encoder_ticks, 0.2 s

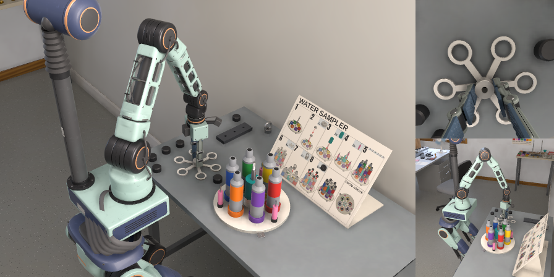R joints -23 27 -5 128 5 25 32, 388 118 29, 1 0 -100, -31 -95 0, 33. Torso joints 292. Base. Camera -561 -1100 1264, 51 62 -59, 77 -64 0
1791,2359,1994,3499,2102,2332,2413,33,292,0,0,2048

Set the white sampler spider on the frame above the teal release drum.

1787,2326,1988,3499,2097,2365,2417,0,292,0,0,2048
